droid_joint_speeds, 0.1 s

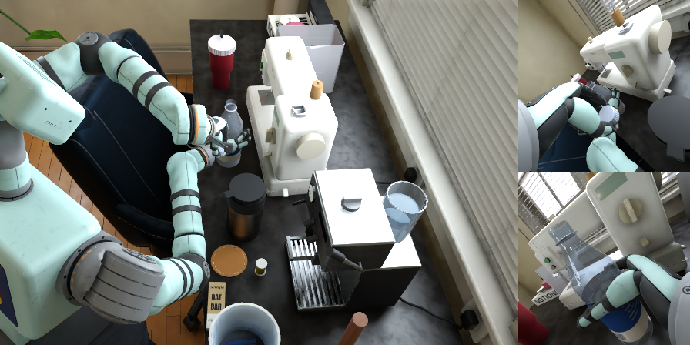R joints 44 2 -36 79 111 67 -44, 651 13 115, 83 52 -19, 53 -85 0, 81, tips 13 -13 102, 17 90 104, 4 90 105. L joints 111 19 -75 95 109 -131 168, 485 -91 250, 11 -8 -99, -91 -41 -7, 27, tips 14 -20 104, 17 -59 105, 3 -59 105. Torso joints 193. Camera -102 -584 1082, 54 35 -77, 62 -78 8

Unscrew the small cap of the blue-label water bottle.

[-0.12, 0.07, 0.00, 0.27, 0.03, 0.09, -0.17, 0.00, 0.000, 0.000, 0.000, 0.000, 0.000, 0.000, 0.000, 0.000, 0.000, 0.12, -0.29, -0.01, 0.40, -0.10, 0.04, 0.29, 0.85, 0.000, 0.000, 0.000, 0.000, 0.000, 0.000, 0.000, 0.000, 0.000, -0.007]
